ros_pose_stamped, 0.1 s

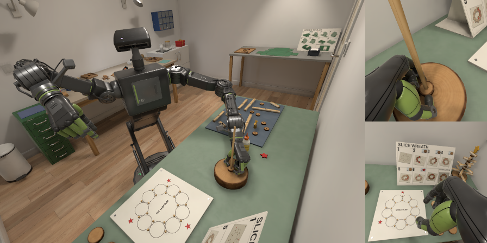R 521 -299 378, 1 43 -90, 100 0 1, 18, tips 15 23 124, 15 70 125, 6 43 75, -10 40 66, -21 39 60. L 658 157 38, 3 -45 -89, -100 1 -3, 17, tips 16 -21 106, 18 -63 108, 6 -44 71, -10 -41 63, -21 -39 57. Base. Camera 1044 -236 671, -76 35 -55, 47 88 -9
right_pose: {position: {x: 0.5207, y: -0.2988, z: 0.3780}, orientation: {x: -0.691, y: -0.689, z: -0.160, w: 0.151}}
right_gripper: {position: 0.0182}
right_thumb: {thumb_x: 0.0149, thumb_y: 0.0235, thumb_z: 0.1241}
right_index: {index_x: 0.0153, index_y: 0.0699, index_z: 0.1253}
right_middle: {middle_x: 0.0062, middle_y: 0.0435, middle_z: 0.0747}
right_ring: {ring_x: -0.0097, ring_y: 0.0401, ring_z: 0.0660}
right_little: {little_x: -0.0212, little_y: 0.0393, little_z: 0.0596}
left_pose: {position: {x: 0.6576, y: 0.1570, z: 0.0383}, orientation: {x: 0.682, y: -0.693, z: 0.176, w: 0.153}}
left_gripper: {position: 0.0174}
left_thumb: {thumb_x: 0.0162, thumb_y: -0.0208, thumb_z: 0.1063}
left_index: {index_x: 0.0177, index_y: -0.0627, index_z: 0.1078}
left_middle: {middle_x: 0.0063, middle_y: -0.0436, middle_z: 0.0708}
left_ring: {ring_x: -0.0098, ring_y: -0.0408, ring_z: 0.0626}
left_little: {little_x: -0.0212, little_y: -0.0394, little_z: 0.0571}
base: {forward: 0.0000, left: 0.0000, turn_left: 0.000}

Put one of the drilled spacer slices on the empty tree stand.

right_pose: {position: {x: 0.5209, y: -0.2987, z: 0.3779}, orientation: {x: -0.691, y: -0.689, z: -0.160, w: 0.151}}
right_gripper: {position: 0.0179}
right_thumb: {thumb_x: 0.0148, thumb_y: 0.0237, thumb_z: 0.1244}
right_index: {index_x: 0.0151, index_y: 0.0701, index_z: 0.1253}
right_little: {little_x: -0.0210, little_y: 0.0393, little_z: 0.0597}
left_pose: {position: {x: 0.6576, y: 0.1568, z: 0.0383}, orientation: {x: 0.682, y: -0.693, z: 0.176, w: 0.153}}
left_gripper: {position: 0.0222}
left_thumb: {thumb_x: 0.0142, thumb_y: -0.0168, thumb_z: 0.1063}
left_index: {index_x: 0.0168, index_y: -0.0667, index_z: 0.1068}
left_middle: {middle_x: 0.0062, middle_y: -0.0436, middle_z: 0.0711}
left_ring: {ring_x: -0.0099, ring_y: -0.0405, ring_z: 0.0627}
left_little: {little_x: -0.0209, little_y: -0.0393, little_z: 0.0576}
base: {forward: -0.0001, left: 0.0002, turn_left: 0.000}
